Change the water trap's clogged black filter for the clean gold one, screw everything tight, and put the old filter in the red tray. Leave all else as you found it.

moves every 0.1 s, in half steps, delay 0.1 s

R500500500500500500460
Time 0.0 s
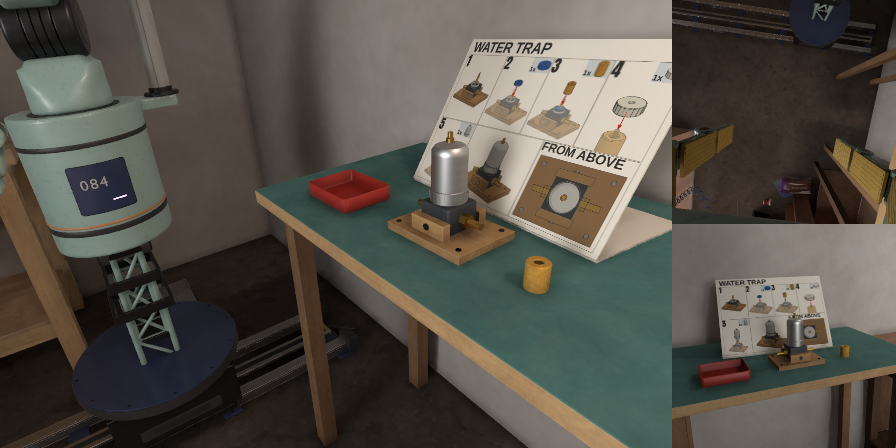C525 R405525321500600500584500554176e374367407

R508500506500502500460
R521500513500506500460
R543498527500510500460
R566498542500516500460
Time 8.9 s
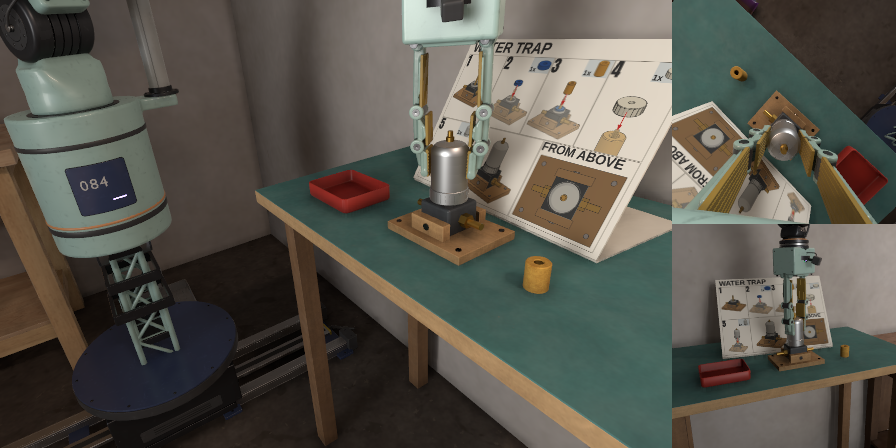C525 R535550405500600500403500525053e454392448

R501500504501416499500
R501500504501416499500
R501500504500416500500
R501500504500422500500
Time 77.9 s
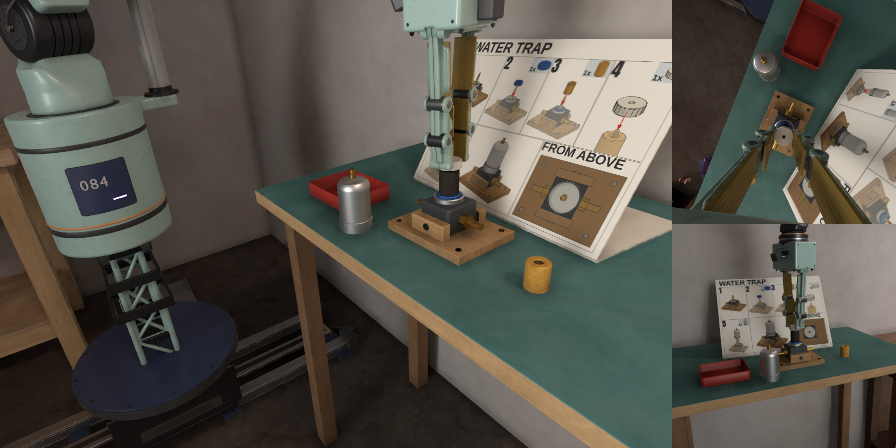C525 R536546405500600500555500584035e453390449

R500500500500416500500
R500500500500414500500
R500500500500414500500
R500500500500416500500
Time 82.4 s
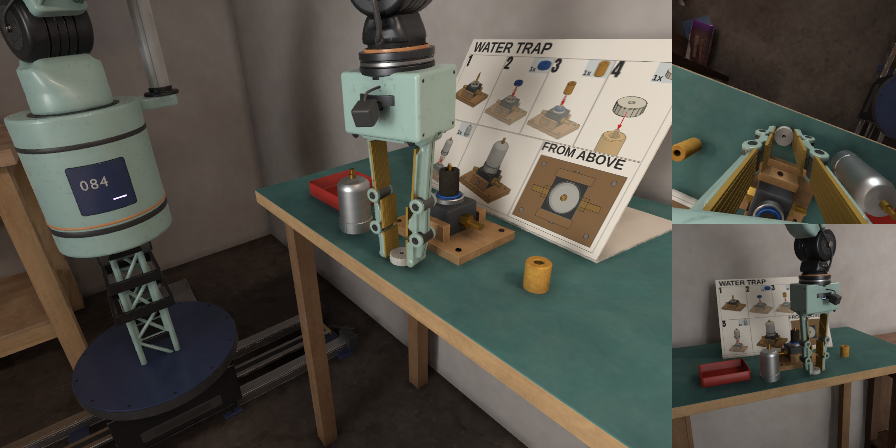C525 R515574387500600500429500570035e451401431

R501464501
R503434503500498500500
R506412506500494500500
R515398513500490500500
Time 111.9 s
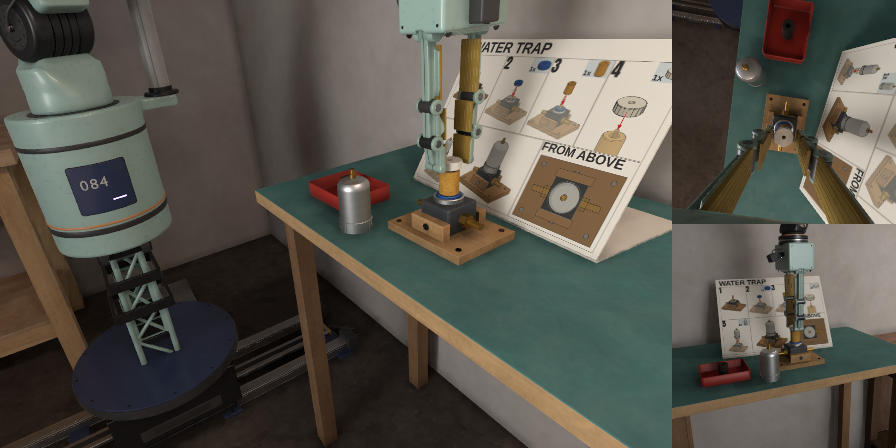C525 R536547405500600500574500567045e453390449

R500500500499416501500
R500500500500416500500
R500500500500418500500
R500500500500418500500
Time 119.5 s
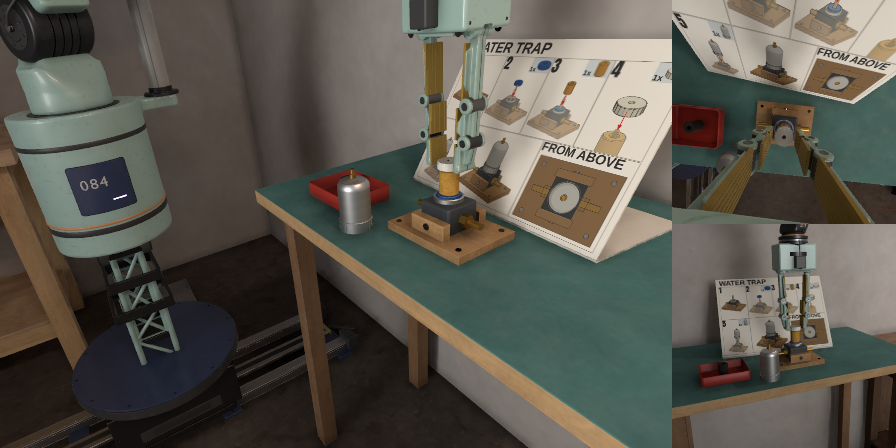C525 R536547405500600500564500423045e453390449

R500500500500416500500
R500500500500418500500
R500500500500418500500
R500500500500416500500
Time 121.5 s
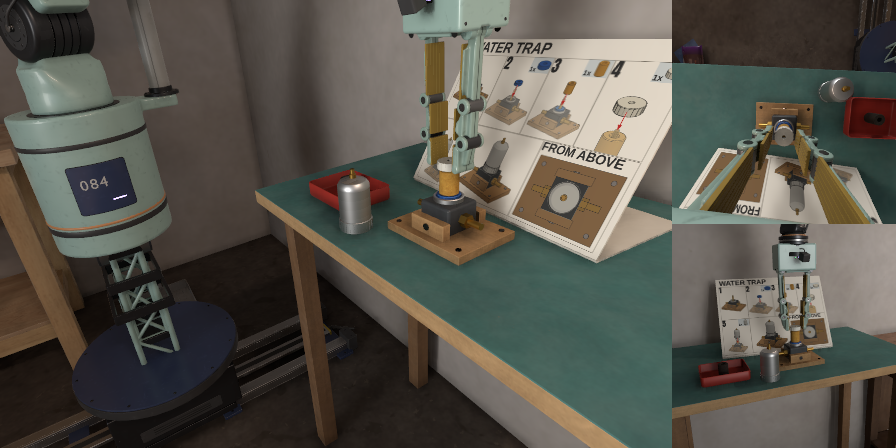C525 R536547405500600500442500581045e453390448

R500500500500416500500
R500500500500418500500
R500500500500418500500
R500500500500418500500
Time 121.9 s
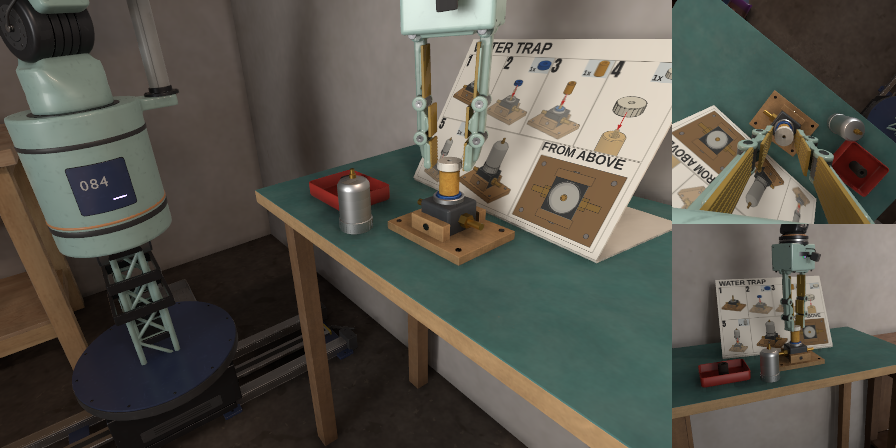C525 R536547405500600500405500533045e453390448

R500500500500416500500
R500500500500416500500
R500500500500418500500
R500500500500418500500
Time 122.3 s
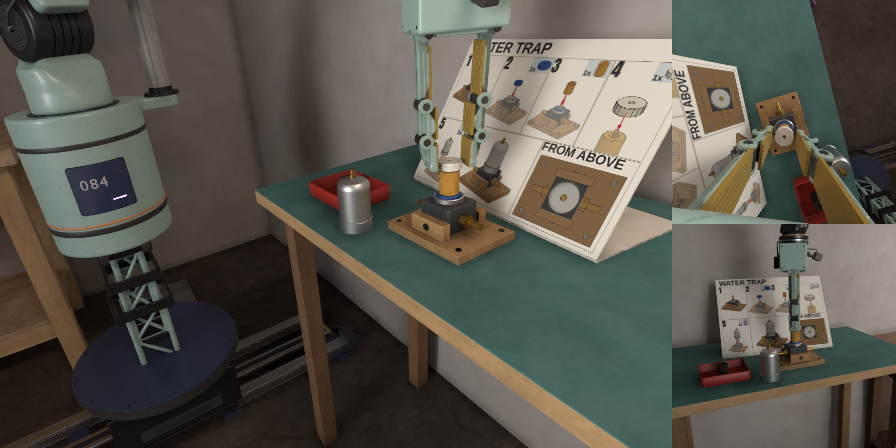C525 R536547405500600500404500472045e453390448

R500500500500422500500
R500500500500432500500
R500500500500450500500
R500500500500476500500
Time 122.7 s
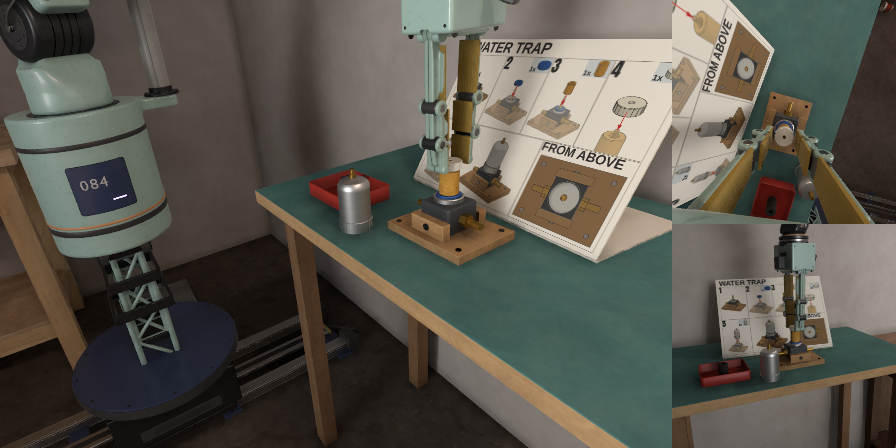C525 R536547405500600500429500430045e453390448

hold
hold
R500500500500510500460
R500500500500522500460
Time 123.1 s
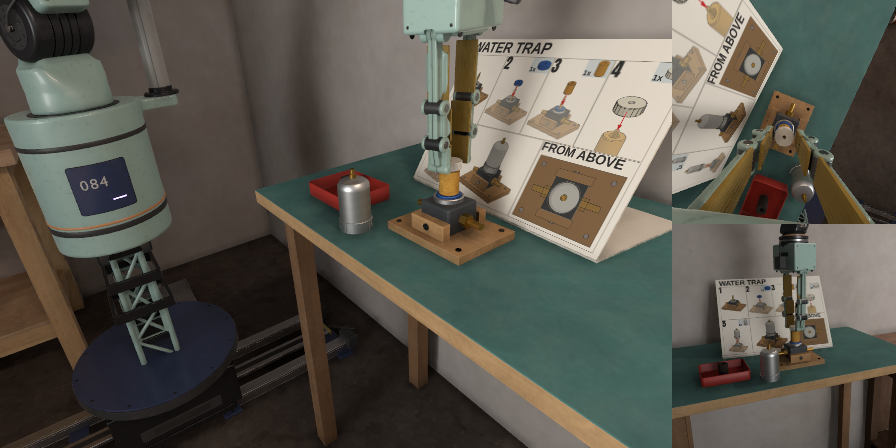C525 R536547405500600500429500429045e453390448

R500500500500544500460
R500500500500562500460
R500500500500576500500
R500500500500582500500
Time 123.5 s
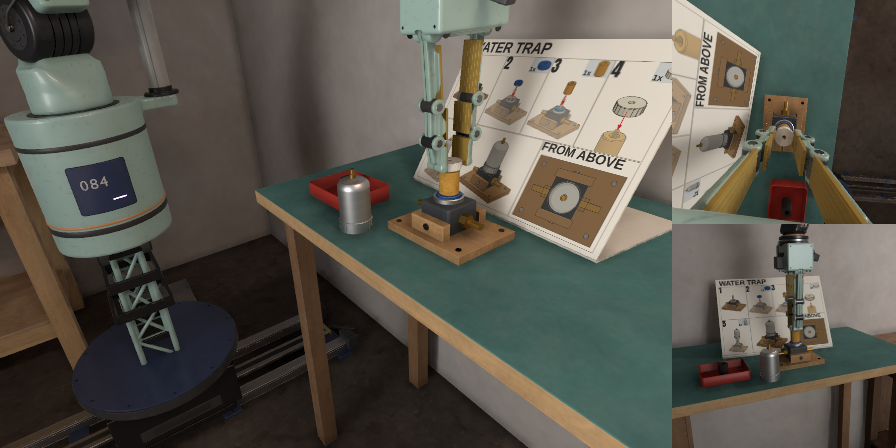C525 R536547405500600500407500464034e453390448

R500500500500582500500
R500500500500584500500
R500500500500584500500
R500500500500584500500
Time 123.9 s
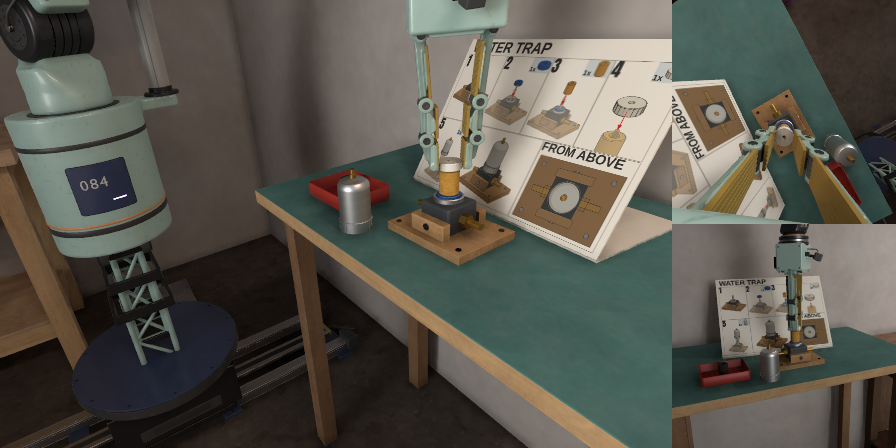C525 R536547405500600500403500525034e453390448

R500500500500582500500
R500500500500582500500
R500500500500584500500
R500500500500584500500
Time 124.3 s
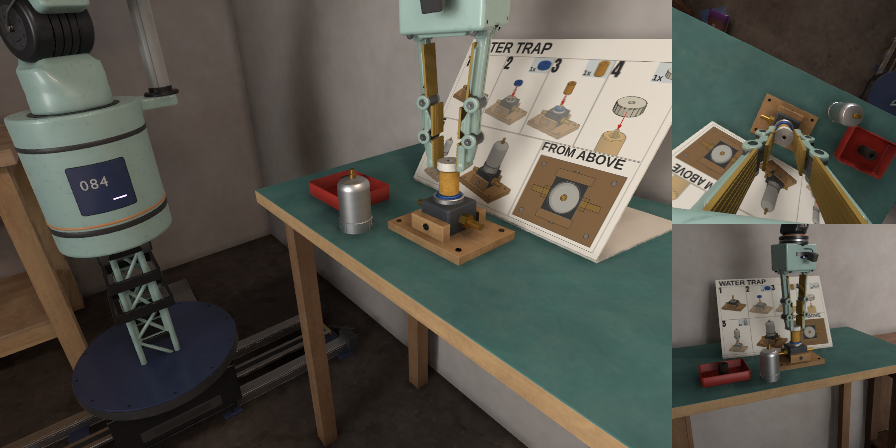C525 R536547405500600500435500576034e453390448

R500500500500584500500
R500500500500582500500
R500500500500582500500
R500500500500584500500
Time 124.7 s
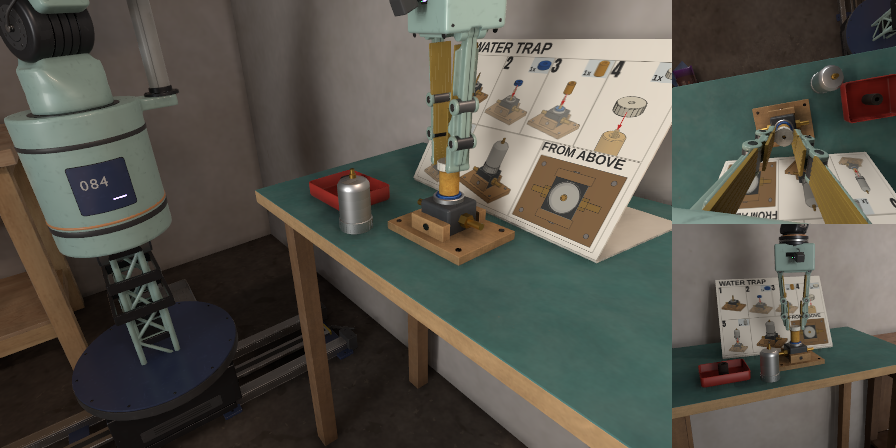C525 R535547405500600500490500600034e453390448

R500500500500584500500
R500500500500584500500
R500500500500582500500
R500500500500582500500
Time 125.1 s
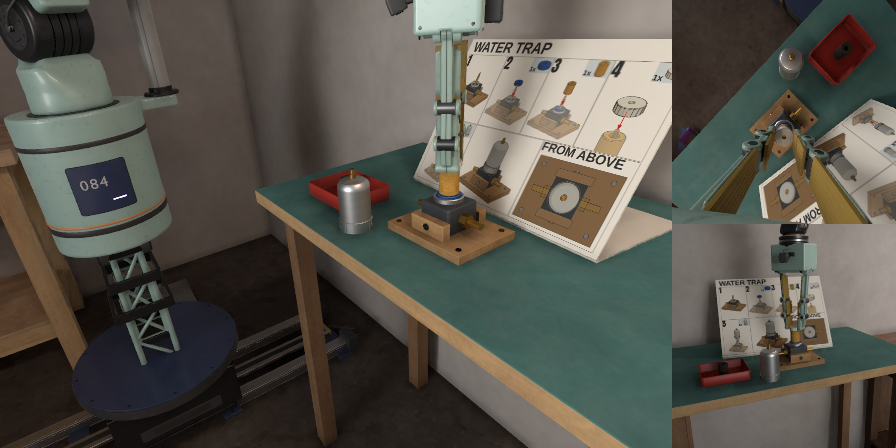C525 R535547405500600500550500587034e453390448

R500500500500584500500
R500500500500584500500
R500500500499584501500
R500500500500584500500
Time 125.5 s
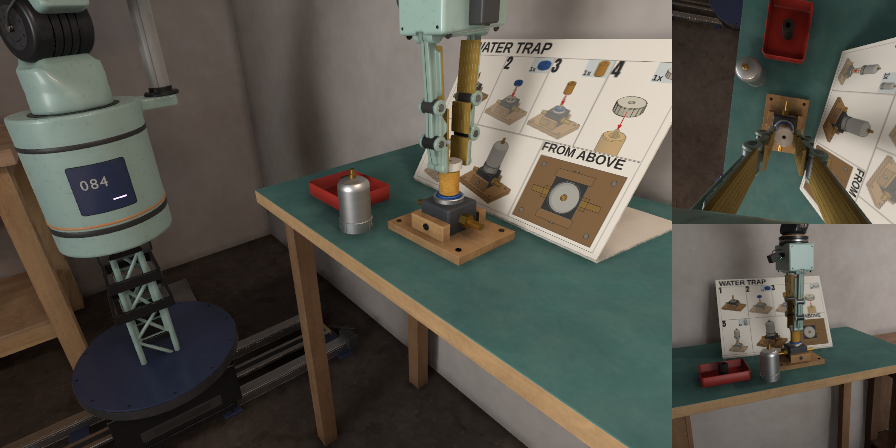C525 R536547405500600500591500542034e453390448

R500500500500584500500
R500500500500582500500
R500500500500582500500
R500500500500584500500
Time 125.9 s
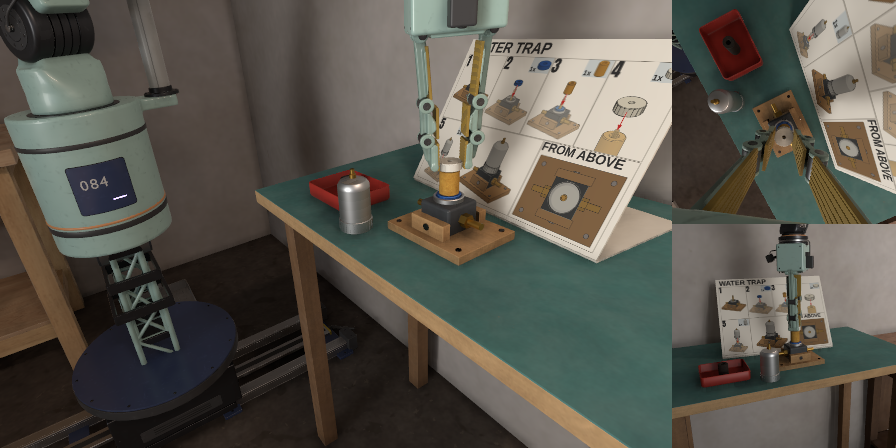C525 R536547405500600500598500482034e453390449

R500500500500584500500
R500500500500582500500
R500500500500582500500
R500500500500584500500
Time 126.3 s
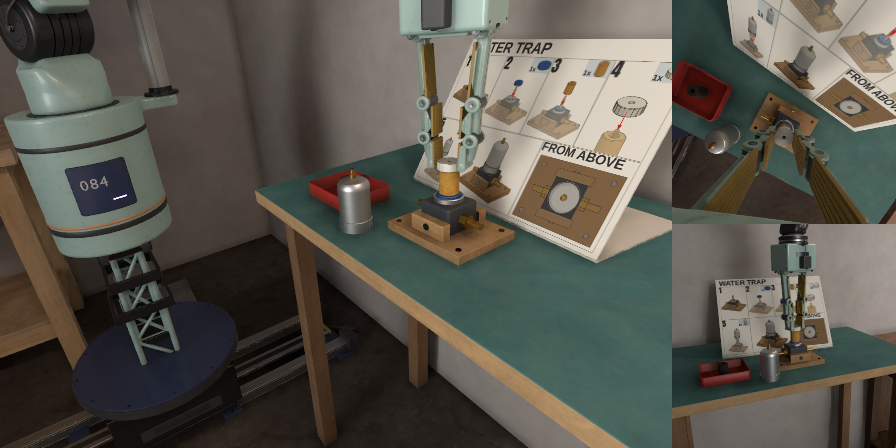C525 R536547405500600500570500429034e453390449

R500500500500584500500
R500500500500582500500
R500500500500582500500
R500500500500578500500
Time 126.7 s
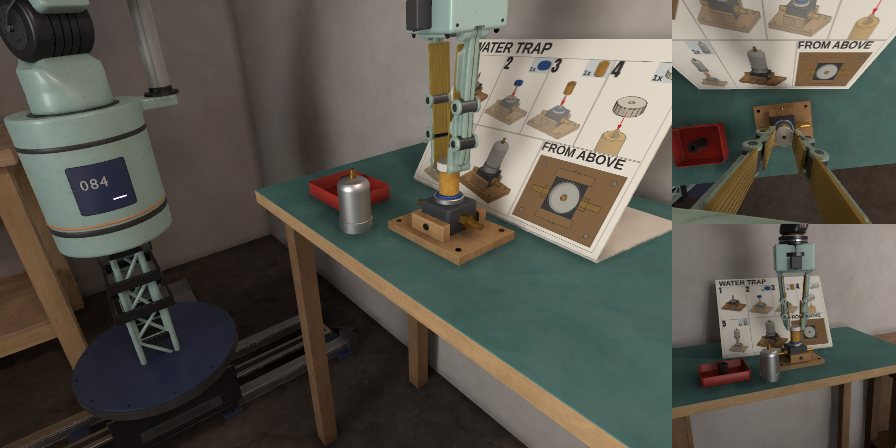C525 R536547405500600500516500401034e453390449

R500500500500568500500
R500500500500550500500
R500500500500526500500
hold
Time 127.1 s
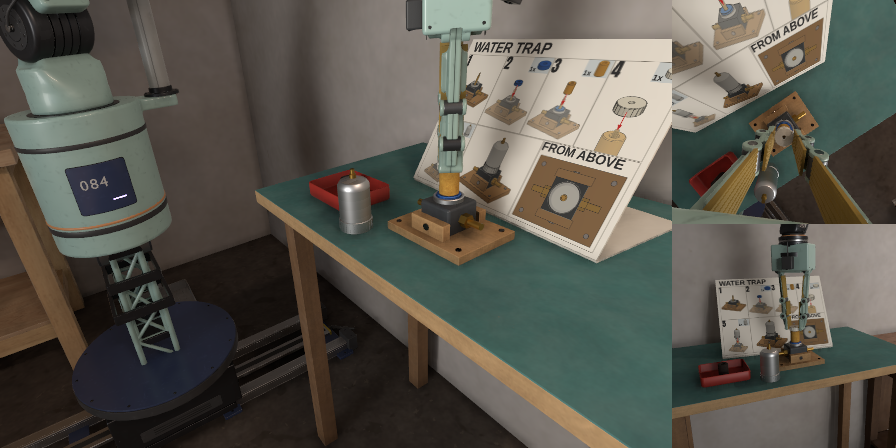C525 R536547405500600500479500402034e453390449

hold
R500500500500490500510
R500500500500476500500
R500500500500456500500
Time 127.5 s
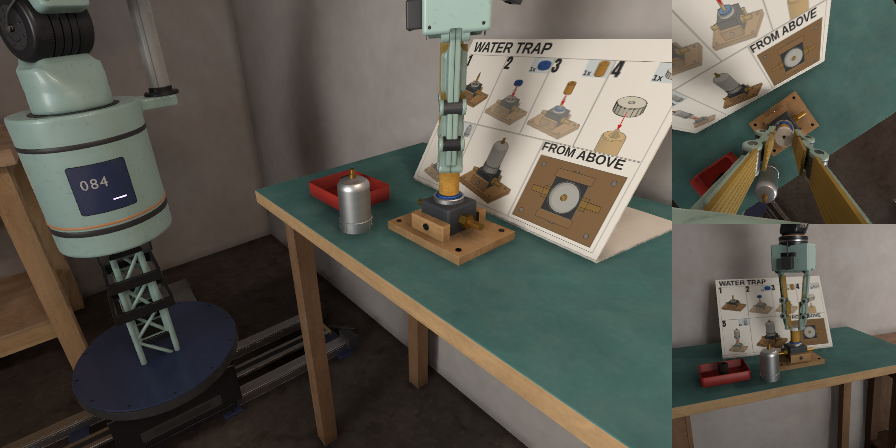C525 R536547405500600500487500401037e454390448

R500500500500438500500
R500500500500424500500
R500500500500418500500
R500500500500418500500
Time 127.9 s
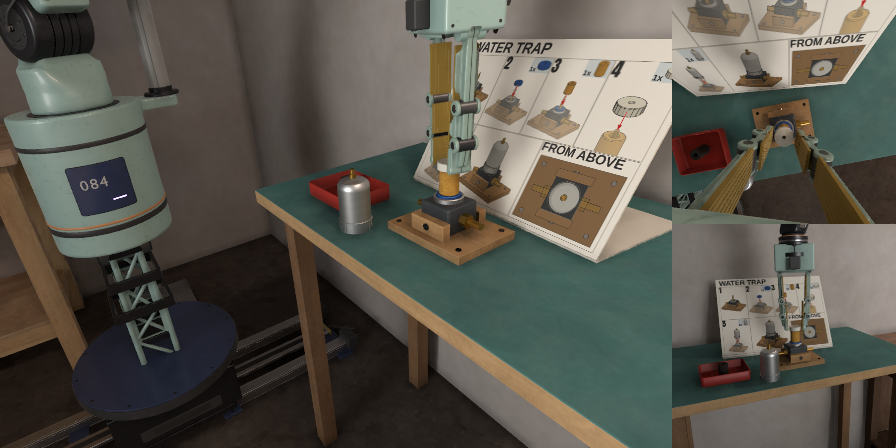C525 R536547405500600500538500407044e453390449

R500500500500418500500
R500500500500416500500
R500500500500416500500
R500500500500418500500
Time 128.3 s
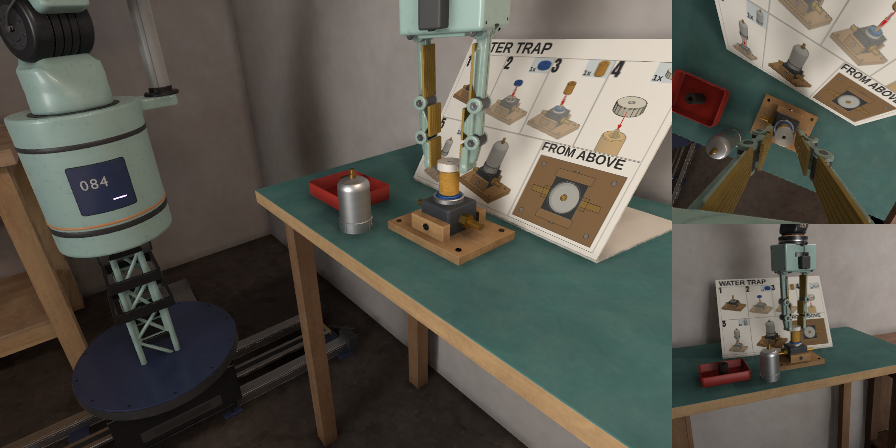C525 R536548405500600500584500446044e453390449

R500500500500418500500
R500500500500416500500
R500500500500416500500
R500500500501418501500
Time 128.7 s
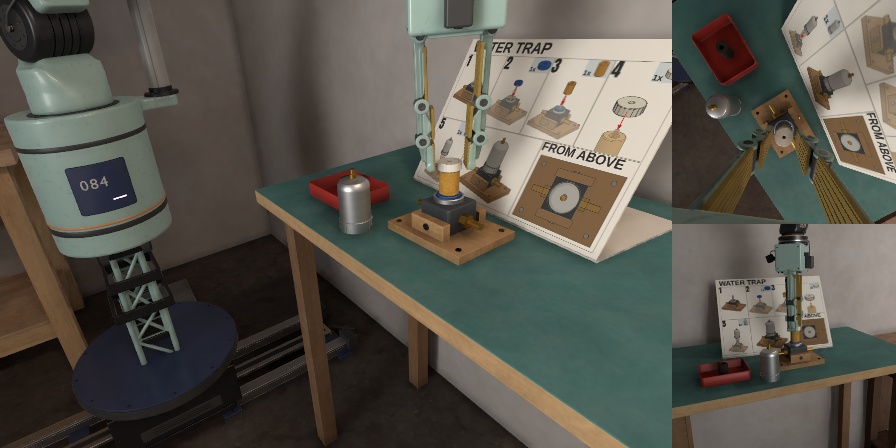C525 R536548405500600500600500505044e453390449

R500500500501418501500
R500500500500418500500
R500500500500416500500
R500500500500416500500
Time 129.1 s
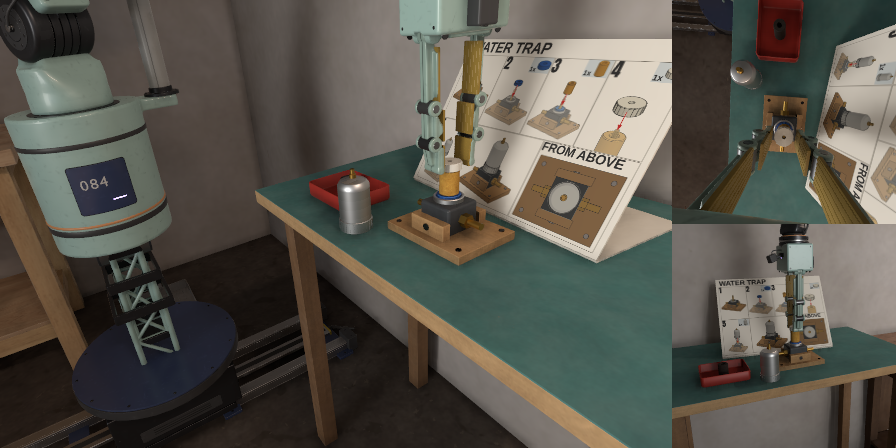C525 R536547405500600500579500561044e453390448

R500502500500416500500
R500500500500418500500
R500500500500418500500
R500500500500416500500
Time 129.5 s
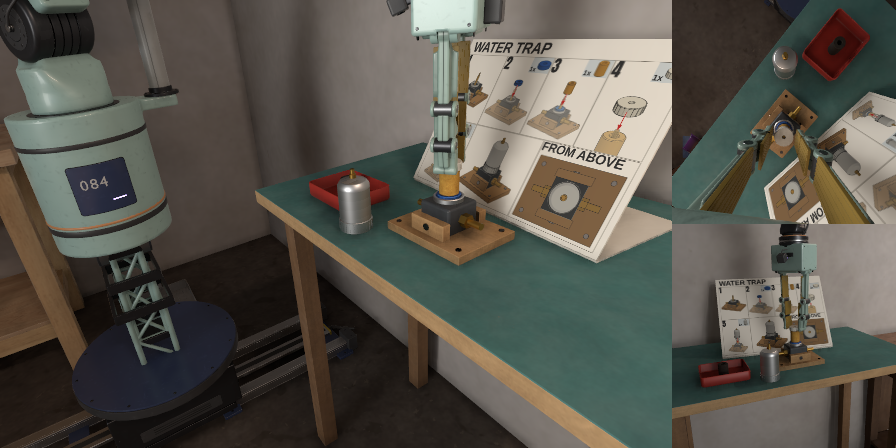C525 R536548405500600500529500596044e453390448

R500500500500416500500
R500500500500418500500
R500500500500418500500
R500500500500416500500
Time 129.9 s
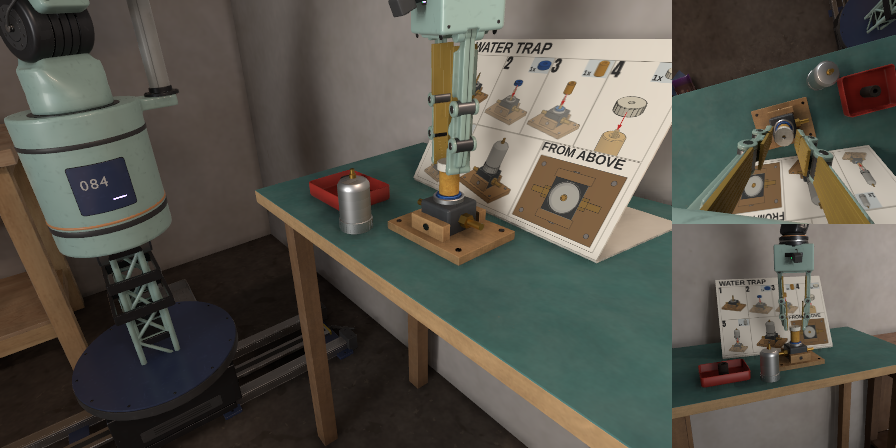C525 R536548405500600500469500595044e453390448

R500500500500416500500
R500500500500418500500
R500500500500418500500
R500500500500416500500
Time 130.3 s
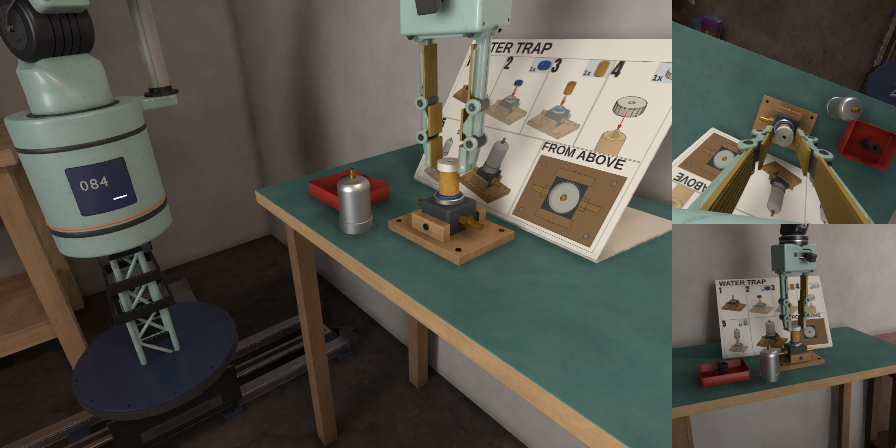C525 R536548405500600500420500560044e453390448

R500500500500416500500
R500500500500418500500
R500500500500418500500
R500500500500416500500
